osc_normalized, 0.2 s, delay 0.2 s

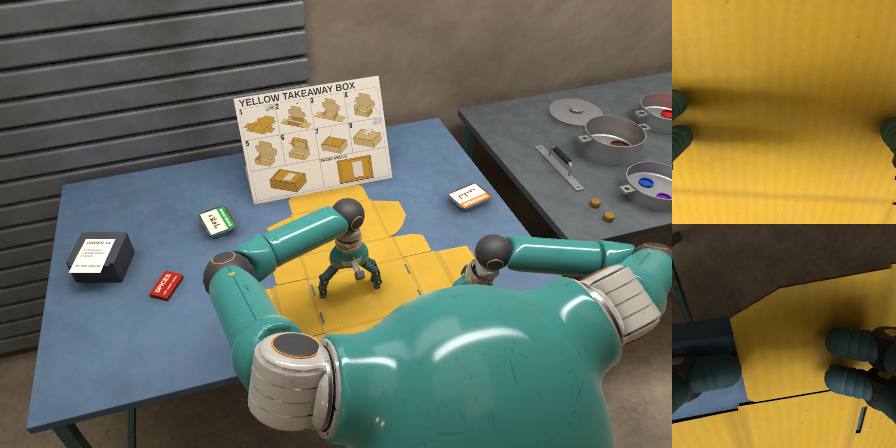R 345 -184 2, 14 15 -98, 0 99 16, 44, tips 0 -31 127, 12 29 131, -12 30 131. L 484 32 17, 0 -1 -100, -1 100 -1, 114, tips 0 67 145, 12 -64 146, -12 -64 146. Base. Camera -356 267 1029, 71 -18 -68, -27 -96 -3

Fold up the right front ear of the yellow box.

[-0.002, 0.003, 0.068, 0.000, 0.000, 0.000, 0.47, 0.000, 0.000, 0.000, 0.000, 0.000, 0.000, 0.000, 0.000, 0.000, 0.000, 0.000, 0.000, 0.000, 0.000, 0.000, -0.57, 0.000, -0.012, 0.006, 0.000, 0.000, 0.000, 0.000, 0.000, 0.000, 0.000, 0.000, 0.000]
